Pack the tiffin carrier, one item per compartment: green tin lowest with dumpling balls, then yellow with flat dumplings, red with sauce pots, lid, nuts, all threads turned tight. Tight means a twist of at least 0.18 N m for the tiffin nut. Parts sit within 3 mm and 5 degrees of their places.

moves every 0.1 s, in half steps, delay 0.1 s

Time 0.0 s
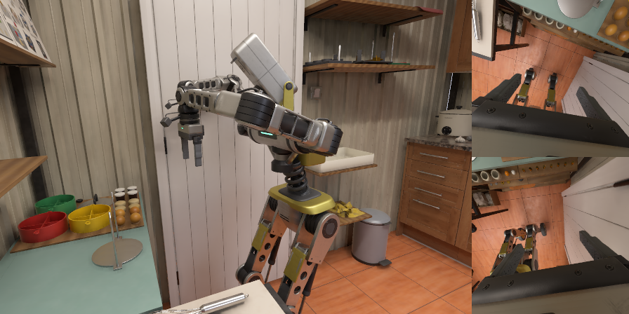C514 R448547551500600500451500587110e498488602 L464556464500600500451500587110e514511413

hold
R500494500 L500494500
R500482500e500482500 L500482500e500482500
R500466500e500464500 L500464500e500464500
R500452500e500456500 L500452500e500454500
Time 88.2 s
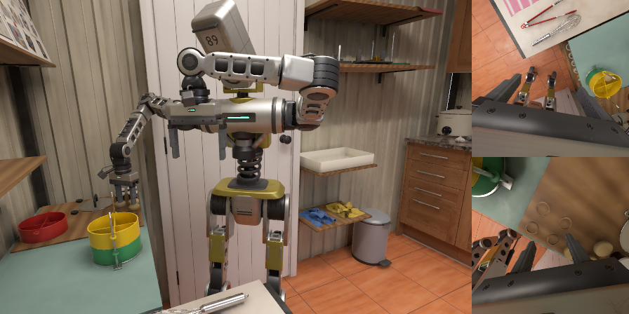C514 R389607501500600500407500537059e406508556 L479538404500600500403500524110e551493405

R489538589e525490517
R492530570e511484505
R496520549e498482495
R497510523e493488492
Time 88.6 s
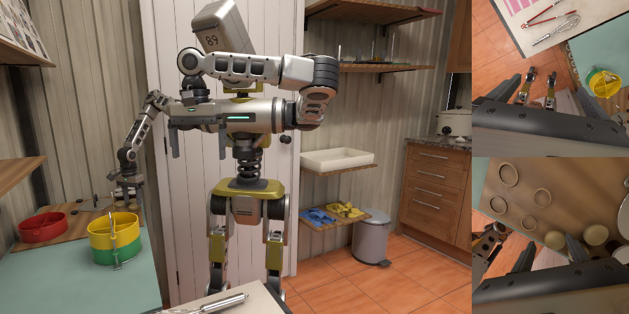C514 R386615520500600500407500537059e411505559 L479538404500600500403500524110e551493405

hold
hold
R500500500
hold
hold
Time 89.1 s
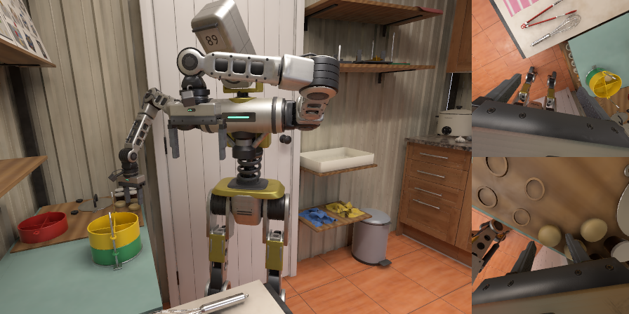C514 R386617523500600500407500537059e410504558 L479538404500600500403500524110e551493405

R500512500
R500522500
R500526500
R500522500
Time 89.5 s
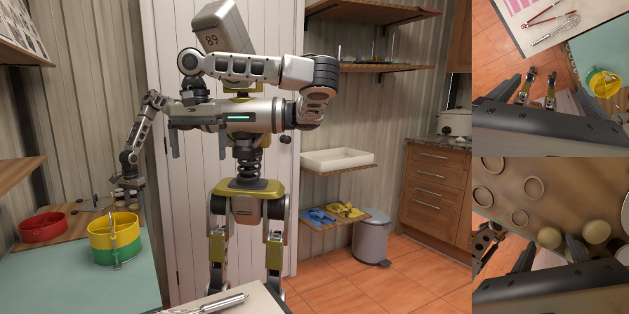C514 R386621523500600500407500537059e408506557 L479538404500600500403500524110e551493405

hold
R500504500
hold
R500500500500500500484
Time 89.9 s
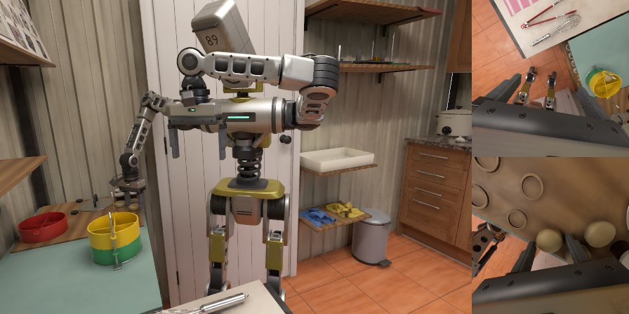C514 R386622523500600500407500537059e407507557 L479538404500600500403500524110e551493405

hold
hold
hold
hold
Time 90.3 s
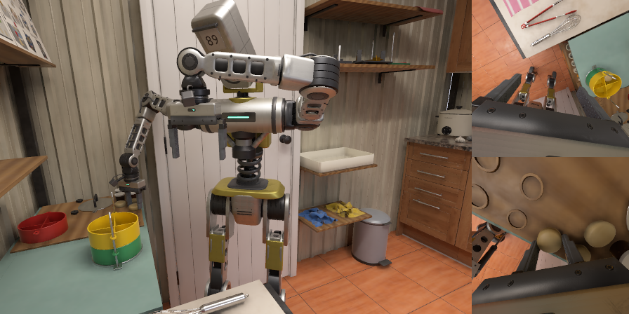C514 R386622523500600500407500537044e407507557 L479538404500600500403500524110e551493405

hold
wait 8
R502476496
R508454488
R521442470e524470510
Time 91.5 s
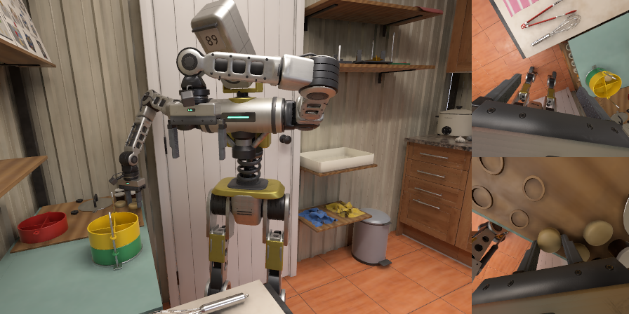C514 R386619522500600500407500537043e408506557 L479538404500600500403500524110e551493405

R535440448e521478508
R545448431e508490502
R552460423e490502493
R551468416e474516485
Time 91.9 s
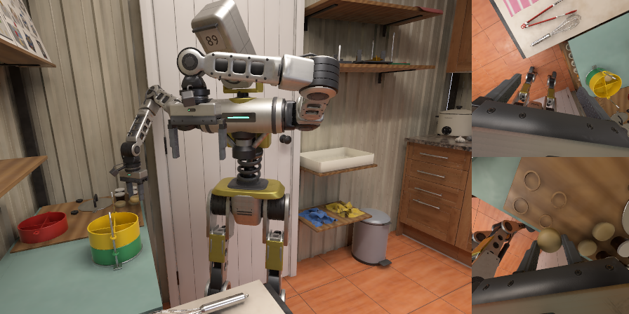C514 R396606508500600500407500537043e411501558 L479538404500600500403500524110e551493405

R545472413e461526476
R538472410e450532466
R531470406e442536455
R523470404e437540442
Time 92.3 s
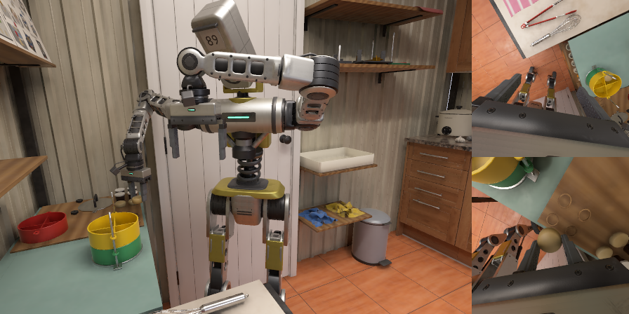C514 R404600492500600500407500537043e404505554 L479538404500600500403500524110e551493405

R514470404e437540429
R506470402e440536419
R500472402e446536415
R494480403
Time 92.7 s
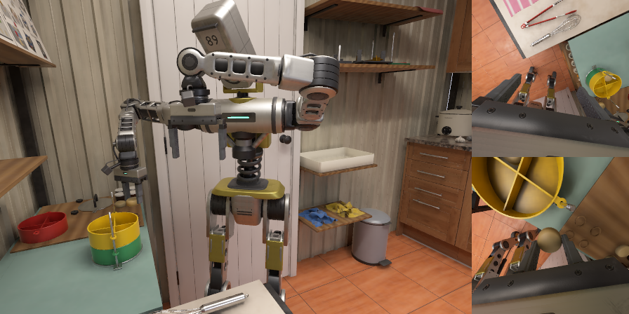C514 R407594471500600500407500537043e390514539 L479538404500600500403500524110e551493405

R494492410
R496508436
R498520463
R500516487
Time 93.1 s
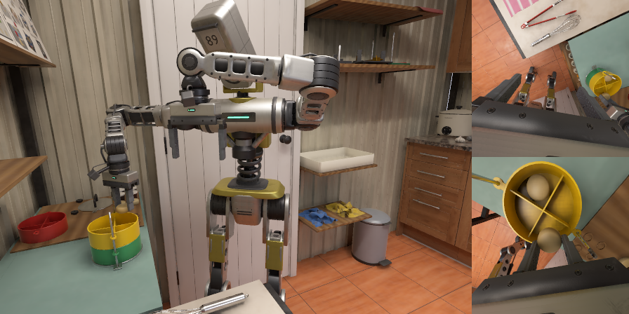C514 R406593454500600500407500537043e383519521 L479538403500600500403500524110e551493405

R500506496
hold
hold
hold
R499516502
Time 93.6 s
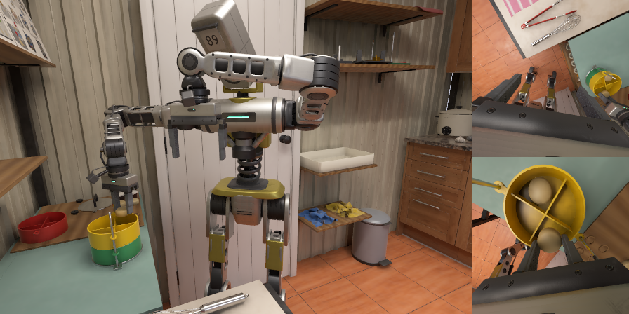C514 R406595453500600500407500537043e382520518 L479538404500600500403500524110e551493405

R500532500
R500540500
R500540500
R500538500
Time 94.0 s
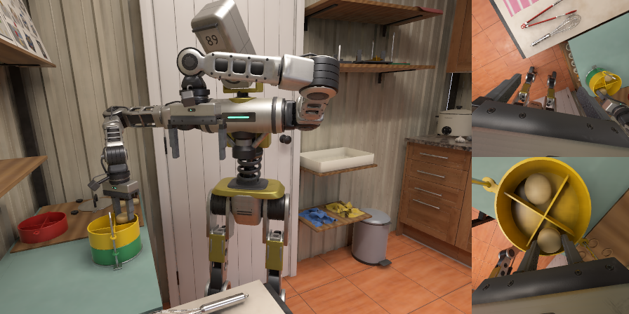C514 R406602453500600500407500537043e382521516 L479538404500600500403500524110e551493405

R500534500
R500526500
R500516500
R500508500
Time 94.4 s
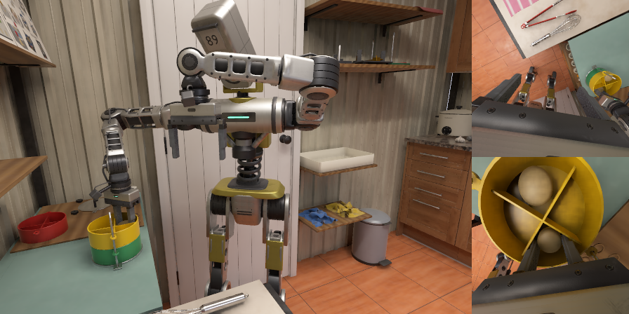C514 R406608453500600500407500537043e381522513 L479538404500600500403500524110e551493405

R500502500500500500505
hold
hold
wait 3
R500476500
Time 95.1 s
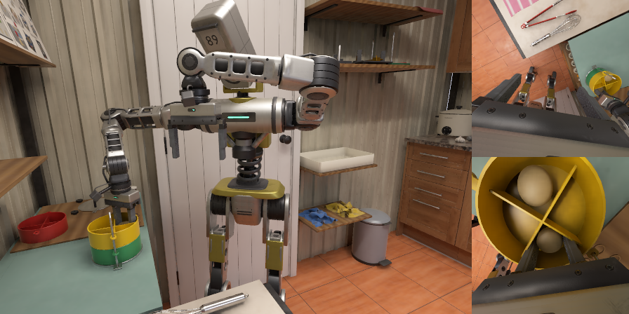C514 R406609453500600500407500537048e381523513 L479538404500600500403500524110e551493405

R500450500
R500432500
R500424500
R500410500
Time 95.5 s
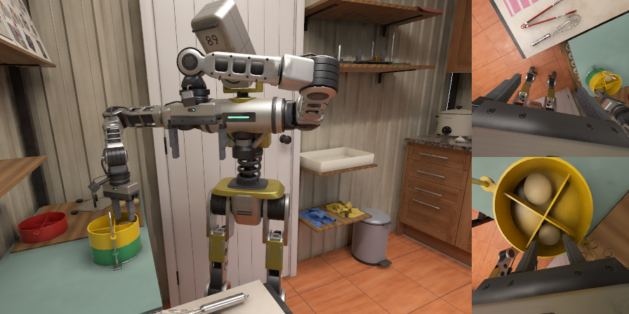C514 R406597453500600500407500537048e382520518 L479538404500600500403500524110e551493405

R499398502
R493396514
R485408530500496500511e514496543
R472448556500472500500e528498570
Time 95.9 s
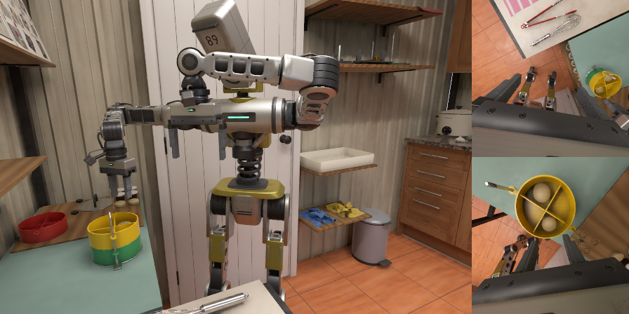C514 R405578454500600500407500537048e383518523 L479538403500600500403500524110e551493405

R463492575500448500500e542498590
R457528586502442501500e553492596
R455548585502446501500e557490584
R455556585502450501500e559488579
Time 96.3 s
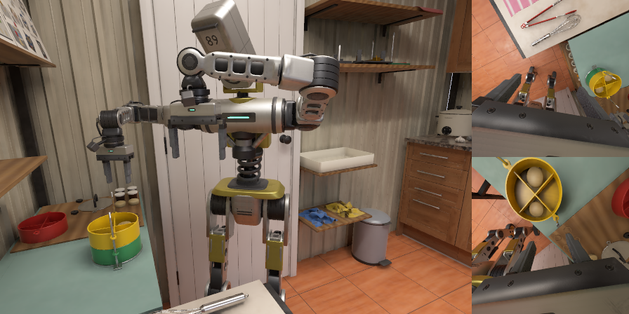C514 R396576471500600500400500502059e395517545 L479538404500600500403500524110e551493405

R455556585500452500500
R455554585500452500500
R457556586502452501500
R458556584502452501500e544492537
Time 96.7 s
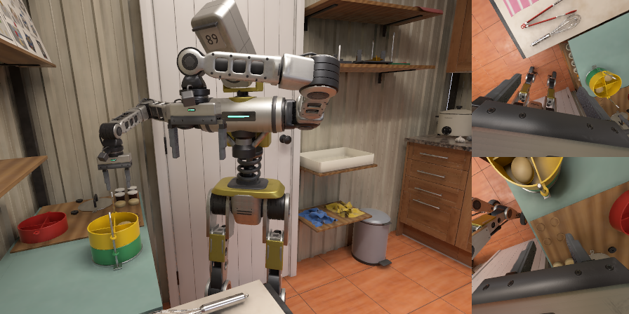C514 R388586487500600500404500471059e404514555 L479538404500600500403500524110e551493405

R456554583500450500500e536500527
R455554585500450500500e530500521
R457556586499452502500e523498516
R458556584499452502500e513502509
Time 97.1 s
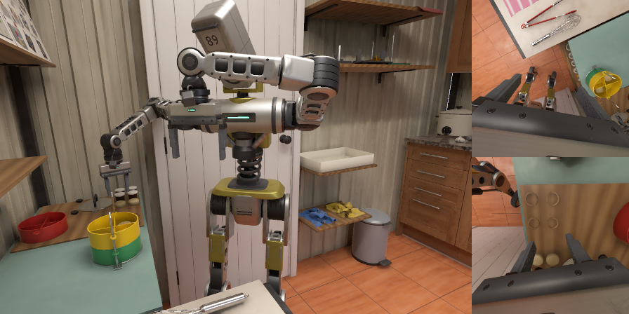C514 R377600508500600500424500435059e413513562 L479538404500600500403500524110e551493405

R456554583502452501500e506512505
R458552580502454501500e504520504
R464548573500458500500
R472536557500466500500
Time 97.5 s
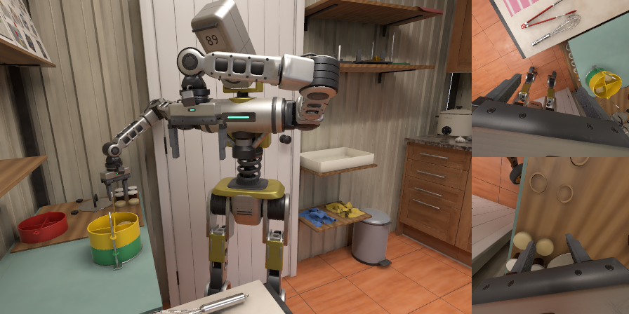C514 R369611523500600500447500415059e414516563 L479538404500600500403500524110e551493405

R480522537499476502500
R489510517
R497504505
R500500500502500501500
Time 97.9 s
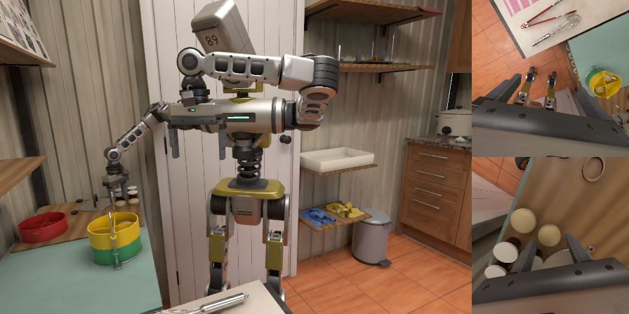C514 R364617532500600499463499407059e414519563 L479538404500600500403500524110e551493405

hold
hold
R502512501
R502524501
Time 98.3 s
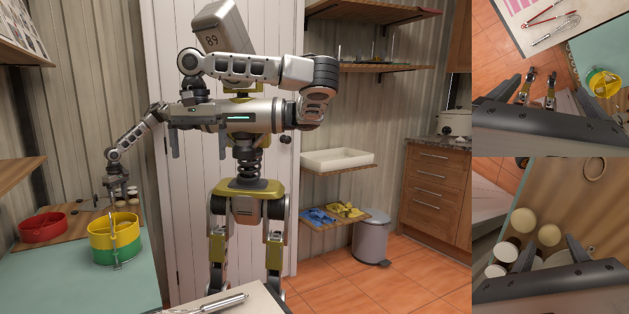C514 R364617532500600500463500407059e413519563 L479538404500600500403500524110e551493405

R500526500
R500522500
R500512500
hold
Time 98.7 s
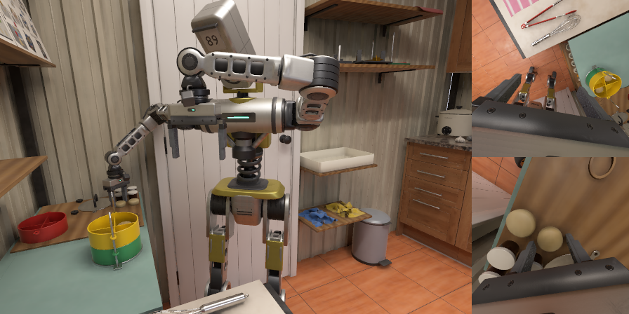C514 R364622532500600500463500407059e412521562 L479538404500600500403500524110e551493405

hold
R500500500500500500483
hold
hold
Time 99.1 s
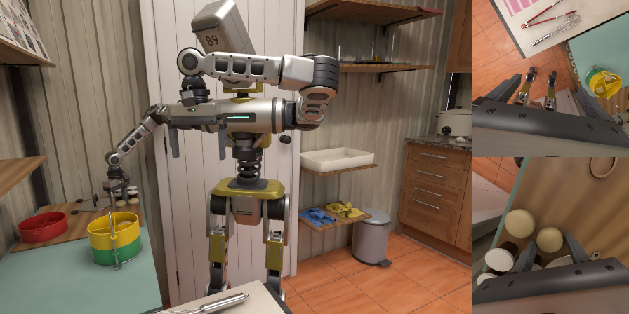C514 R364622532500600500463500407046e412521562 L479538404500600500403500524110e551493405

hold
hold
hold
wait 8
R496482485
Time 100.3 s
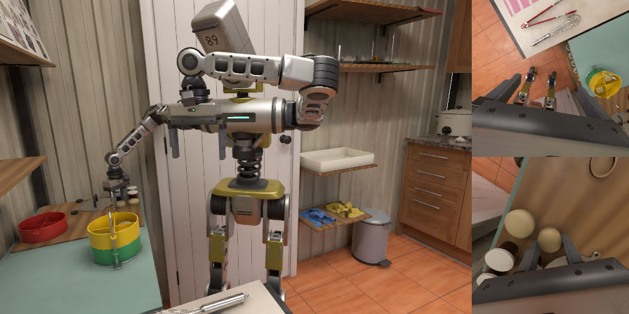C514 R364622532500600500463500407043e412521562 L479538404500600500403500524110e551493405

R492464467
R485458437e481492484
R481462412
R477466397
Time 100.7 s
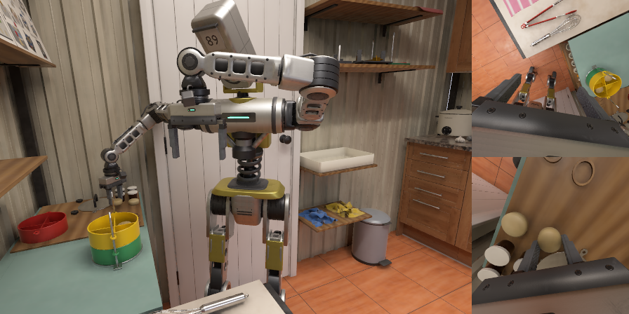C514 R363616525500600500463500407043e410519560 L479538404500600500403500524110e551493405

R477470397
R481470395e452506454
R487468395e454508453
R497466394e458506450
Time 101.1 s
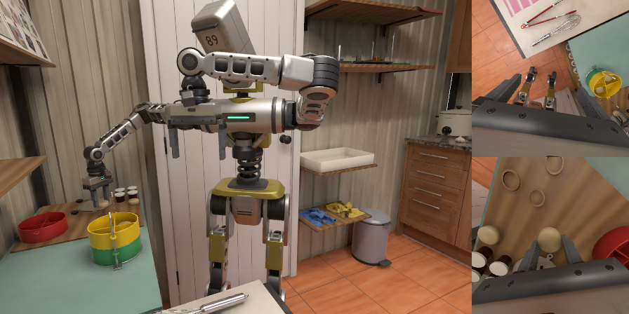C514 R358609503500600500463500407043e399519551 L479538404500600500403500524110e551493405

R511468396e461504449
R527468400e468506453
R541466404
R553466410
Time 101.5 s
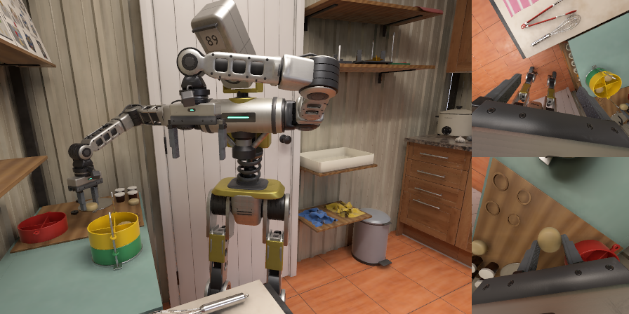C514 R361602480500600500463500407043e391520540 L479538404500600500403500524110e551493405

R563470418
R570470421
R574472423
R574478427
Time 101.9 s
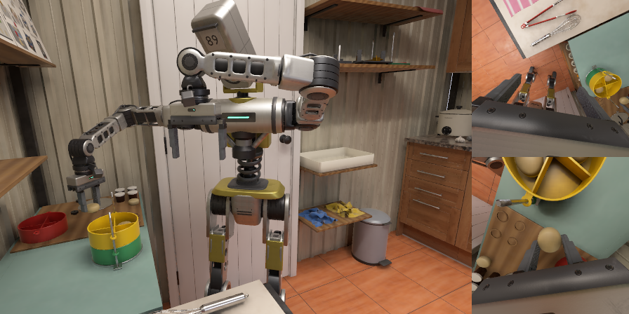C514 R376594460499600500463500407043e385520527 L479538404500600500403500524110e551493405

R570488432
R552506450
R531520469
R513518487
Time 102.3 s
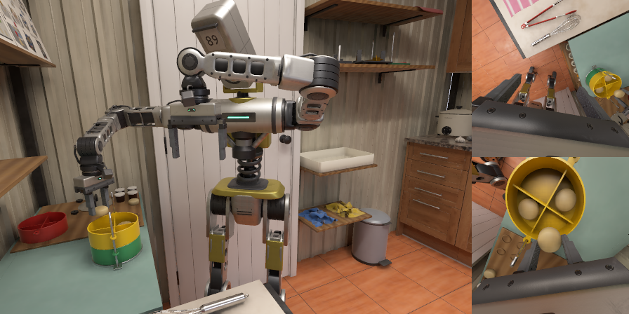C514 R389593447499600500463500407043e381521516 L479538403500600500403500524110e551493405

hold
R500500500
hold
hold
R500514500
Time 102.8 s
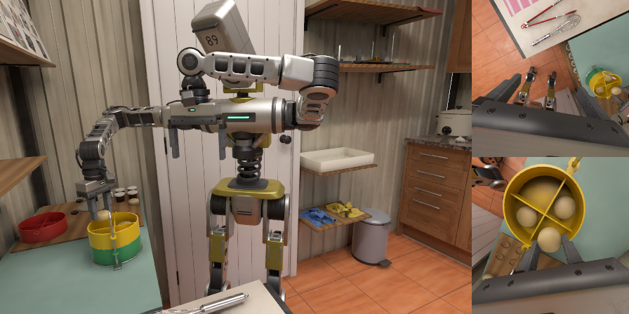C514 R390595446500600500463500407043e381521515 L479538404500600500403500524110e551493405

R500530500
R500540500
R500542500
R500538500
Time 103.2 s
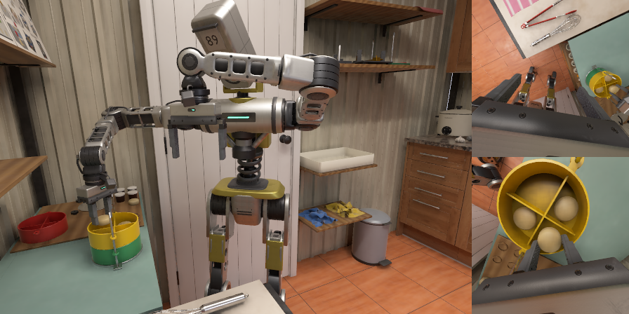C514 R390601446500600500463500407043e381522513 L479538404500600500403500524110e551493405

R499534502
R500526500
R500516500
R500508500
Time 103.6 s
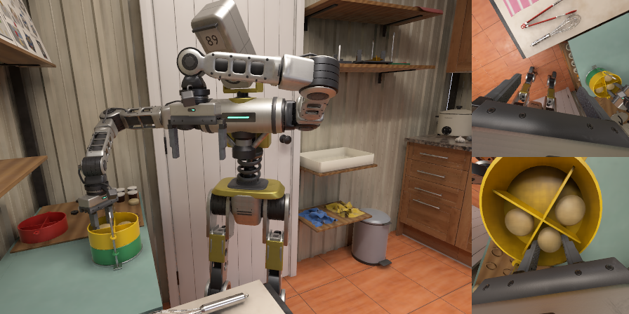C514 R390608446500600500463500407043e381522511 L479538404500600500403500524110e551493405

R500502500500500500506
hold
hold
hold
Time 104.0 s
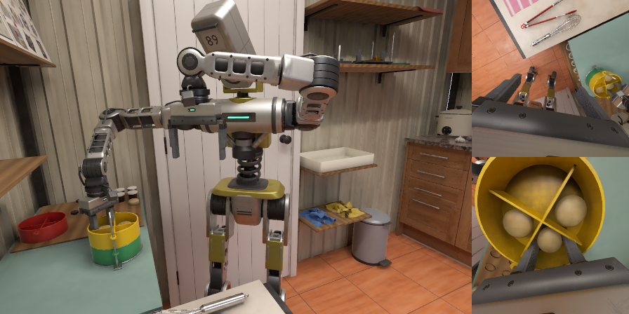C514 R390609446500600500463500407049e381523510 L479538404500600500403500524110e551493405

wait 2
R500476500
R502452501
R503436504
R507432508500500500510
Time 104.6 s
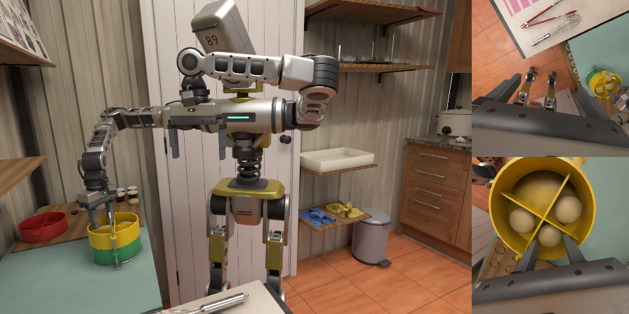C514 R391600446500600500463500407049e381521514 L479538404500600500403500524110e551493405

R527442531
R548460555e518498558
R559486574e522502569 Le500502500
R561508584e531500573
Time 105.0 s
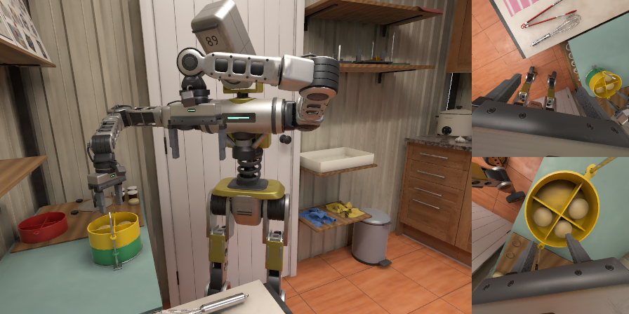C514 R399591457499600500463499407059e384521526 L479538404500600500403500524110e551493405

R549520591e540496580
R532524597e549492589
R510524601e566484597
R491524603e577476592
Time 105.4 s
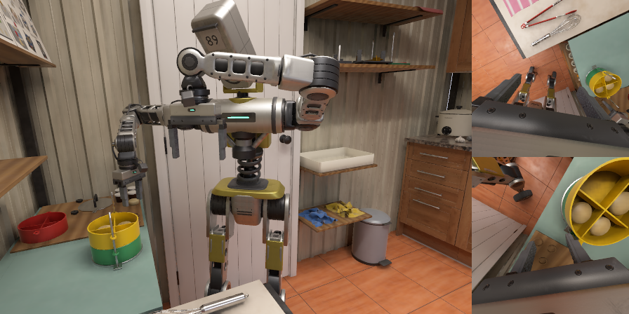C514 R406596478500600500463499407059e395519546 L479538404500600500403500524110e551493405

R475524599e582472583
R464524596e578470568
R457524595
R455524596e548446524
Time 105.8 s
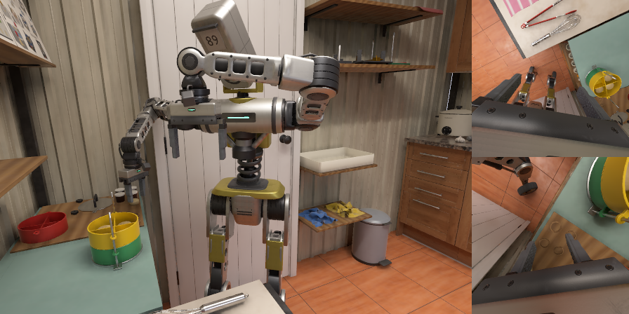C514 R400600496500600500463500407059e408514559 L479538404500600500403500524110e551493405

R456524594e526428502
R454522593e509426487
R454522593e493436474
R454526593e483452471
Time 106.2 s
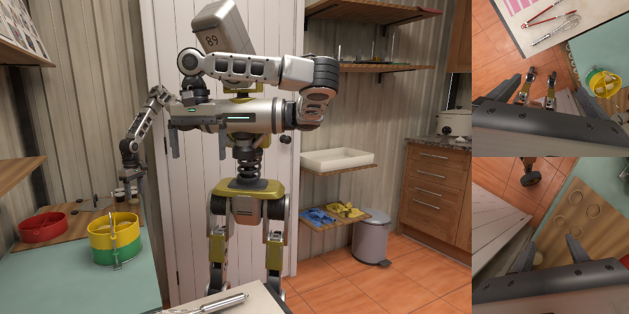C514 R390605517500600500463500407059e415500561 L479538403500600500403500524110e551493405

R456532588e486488484
R462536577
R473538554
R485536530
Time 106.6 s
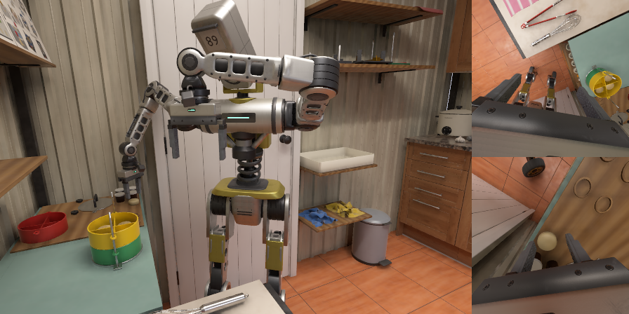C514 R381613535500600500463500407059e413496558 L479538404500600500403500524110e551493405

R494522513
hold
R500500500
hold
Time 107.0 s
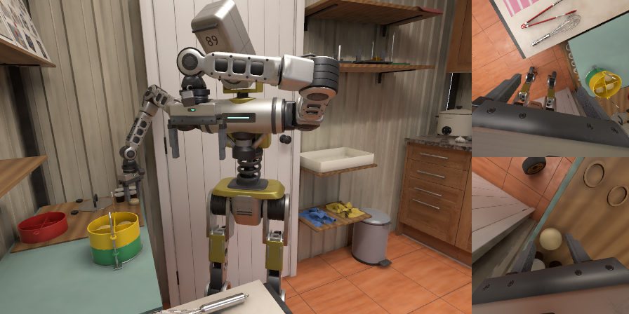C514 R380617537500600500463500407059e411500558 L479538404500600500403500524110e551493405

hold
R500512500
R502522501500498500500
R502526501
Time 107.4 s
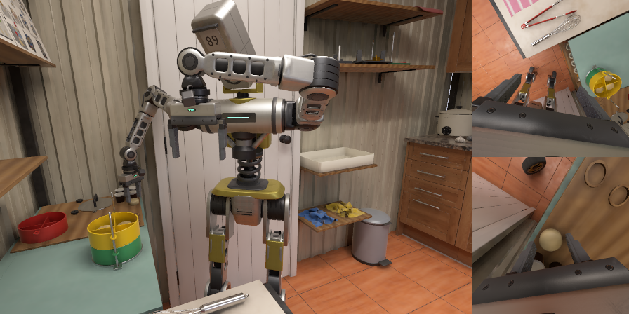C514 R380618537500600500463500407059e411501558 L479538404500600500403500524110e551493405

R501522498
R500512500
R500504500
hold
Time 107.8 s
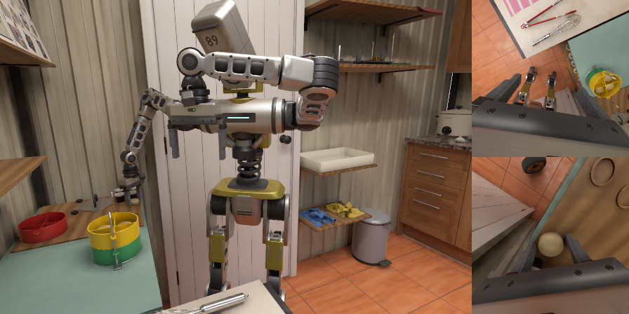C514 R380622537500600500464500407059e408504557 L479538404500600500403500524110e551493405

R500500500500500500484
hold
hold
hold
hold
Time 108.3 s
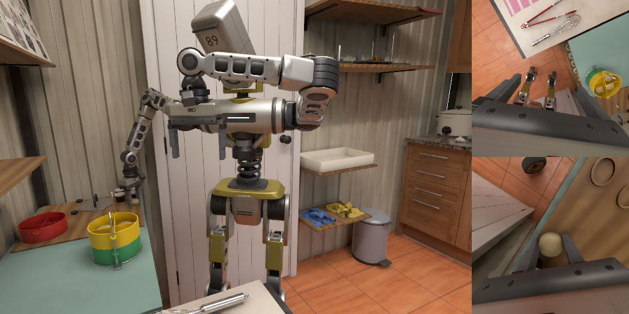C514 R380622537500600500464500407045e408504557 L479538404500600500403500524110e551493405

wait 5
R500500500500500500497
R500500500500500500496
R500500500500500500509
hold
hold
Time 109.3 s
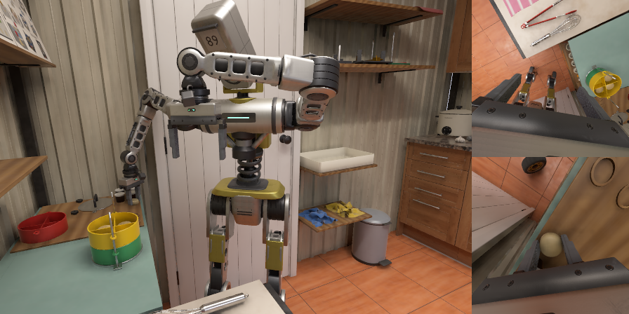C514 R380622537500600500464500407043e408504557 L479538404500600500403500524110e551493405

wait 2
R504480488
R509460473
R517452448
R523450427
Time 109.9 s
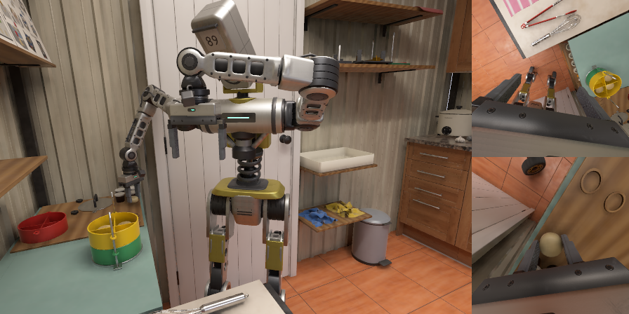C514 R382615531500600500464500407043e409498556 L479538404500600500403500524110e551493405

R528452413e499476488
R528454411e497488492
R528454409e493494492
R528456409e486500488
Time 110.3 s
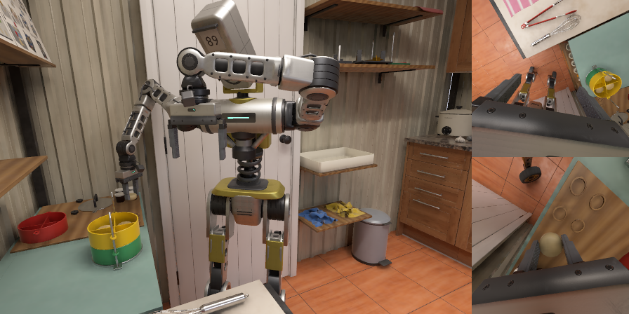C514 R388604512499600500464500407043e409494554 L479538404500600500403500524110e551493405

R529456410e480506486
R529456410e475512483
R529456410e468520475
R528456409e461526471
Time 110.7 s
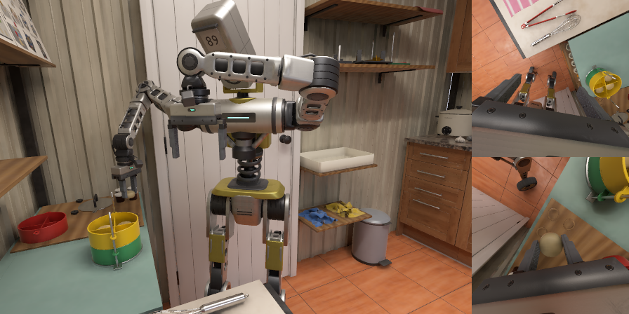C514 R394596495499600500464500407043e405496551 L479538404500600500403500524110e551493405

R528456409e455532464
R530458408
R530462408
R529466405
